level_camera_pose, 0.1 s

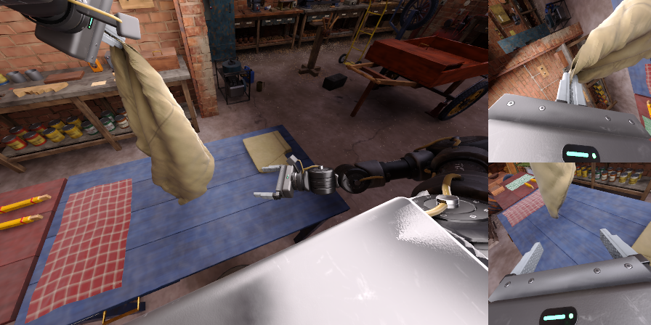R 66 526 331, -85 45 27, 31 2 95, 110. L -256 98 396, -15 51 85, -49 70 -51, 3. Base. Camera 1547, 0 78 63, 100 0 0
R517631333415545527531502595110 L436524349485551585451570449003 B500500500

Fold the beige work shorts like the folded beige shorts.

R514629337412543522525502597110 L436525349494550586446571455002
